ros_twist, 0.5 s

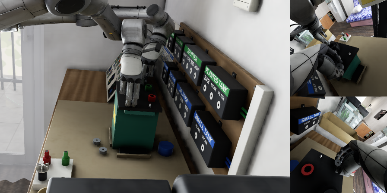R 640 -93 222, 0 0 -100, -13 -99 0, 18, tips 16 33 134, 26 68 135, 6 67 135, -12 46 60. L 704 99 223, 0 -1 -100, 46 89 0, 19, tips 16 -33 134, 26 -68 135, 7 -68 135, -11 -46 60. Base. Camera 516 -941 623, 18 90 -40, 98 -13 14

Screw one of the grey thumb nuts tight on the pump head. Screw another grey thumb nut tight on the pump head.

right_twist: {linear: {x: 0.000, y: 0.000, z: 0.000}, angular: {x: 0.00, y: 0.00, z: 0.00}}
right_gripper: {position: 0.004}
right_thumb: {thumb_x: -0.002, thumb_y: -0.005, thumb_z: 0.002}
right_index: {index_x: 0.000, index_y: 0.000, index_z: 0.000}
right_middle: {middle_x: 0.000, middle_y: 0.000, middle_z: 0.000}
right_ring: {ring_x: 0.000, ring_y: 0.000, ring_z: 0.000}
left_twist: {linear: {x: -0.001, y: -0.005, z: 0.003}, angular: {x: 0.00, y: 0.00, z: 0.00}}
left_gripper: {position: 0.004}
left_thumb: {thumb_x: 0.000, thumb_y: -0.013, thumb_z: -0.006}
left_index: {index_x: -0.002, index_y: 0.004, index_z: -0.002}
left_middle: {middle_x: -0.001, middle_y: 0.004, middle_z: -0.002}
left_ring: {ring_x: 0.000, ring_y: 0.000, ring_z: 0.000}
cmd_vel: {linear: {x: 0.000, y: 0.000}, angular: {z: 0.000}}
